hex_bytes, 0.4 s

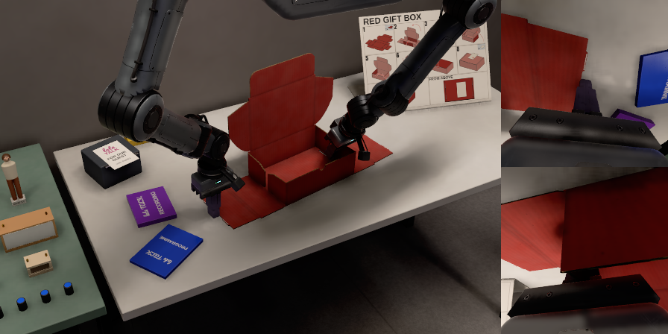R 219 1025 1478, -28 87 40, -82 0 -58, 7. L -103 1033 1235, -2 100 0, -81 -2 -58, 0. Base. Camera 1045, -1 59 81, 100 1 0

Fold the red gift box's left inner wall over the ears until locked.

800800800800800800F4F7FF7F476190B8027FCFFF800800800
